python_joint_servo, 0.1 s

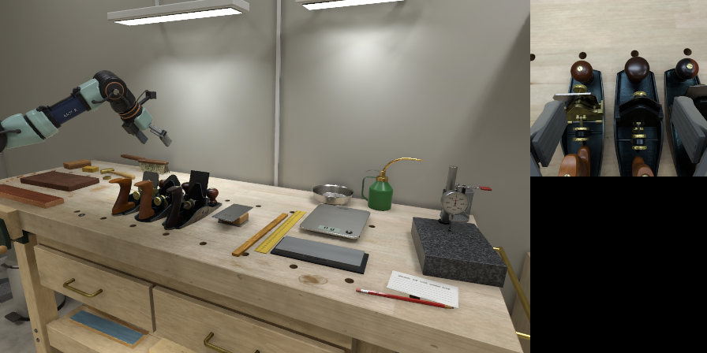R joints 31 7 112 21 -82 153, 465 -186 225, 67 1 -74, 1 -100 0, 90. Torso joints 569. Base. Camera -318 -959 391, 87 42 -26, 44 -90 1
arm.servo_j([0.542, 0.117, 1.957, 0.363, -1.429, 2.665])
arm.gripper.move(0.090)
torso.move(0.569)
base.move(0.000, 0.000, 0.000)

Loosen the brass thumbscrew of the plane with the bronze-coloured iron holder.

arm.servo_j([0.541, 0.117, 1.957, 0.360, -1.430, 2.667])
base.move(0.033, 0.031, 0.000)
